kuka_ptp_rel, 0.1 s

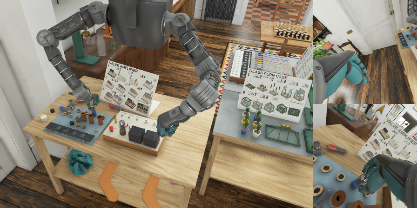R joints 61 49 -117 102 -88 68 53, 240 -251 916, 0 0 -100, -100 2 0, 42, tips 15 19 124, 24 75 125, 7 76 125, -10 40 66. L joints 61 42 -30 61 84 -89 -55, 652 371 1289, 2 -5 -100, -49 87 -5, 4, tips 15 -33 124, 16 -61 125, 7 -43 74, -10 -40 66. Torso joints 600. Base. Camera 1247 519 1936, -74 -24 -63, -33 94 3

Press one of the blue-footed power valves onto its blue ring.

R: GRIP(32.9)
R: SET_index({index_x 0.0, index_y -0.9, index_z 0.0})
R: SET_middle({middle_x 0.0, middle_y -0.9, middle_z 0.0})
L: GRIP(5.0)
